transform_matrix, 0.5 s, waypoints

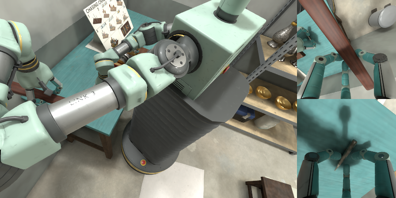R 327 225 812, -2 6 -100, -33 94 7, 30, tips 0 -23 133, 20 11 132, -20 11 133. L 333 459 1022, 1 0 -100, -49 87 0, 27, tips 0 33 147, 11 -11 142, -11 -11 143. Base. Camera -83 478 1522, 27 -50 -83, -71 -68 18
right matrix: -0.945 -0.327 -0.021 0.327 -0.328 0.943 0.062 0.225 0.000 0.065 -0.998 0.812; gripper: 0.030; thumb: 0.000 -0.023 0.133; index: 0.020 0.011 0.132; middle: -0.020 0.011 0.133
left matrix: -0.870 -0.493 0.006 0.333 -0.493 0.870 -0.001 0.459 -0.004 -0.004 -1.000 1.022; gripper: 0.027; thumb: 0.000 0.033 0.147; index: 0.011 -0.011 0.142; middle: -0.011 -0.011 0.143
base: 0.000 0.000 0.000

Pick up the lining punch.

right matrix: -0.945 -0.327 -0.020 0.327 -0.328 0.943 0.064 0.225 -0.002 0.067 -0.998 0.801; gripper: 0.024; thumb: 0.000 -0.018 0.133; index: 0.016 0.009 0.132; middle: -0.016 0.009 0.133
left matrix: -0.870 -0.493 0.007 0.333 -0.493 0.870 0.001 0.459 -0.007 -0.002 -1.000 1.023; gripper: 0.011; thumb: 0.000 0.003 0.134; index: 0.014 0.008 0.138; middle: -0.013 0.009 0.138
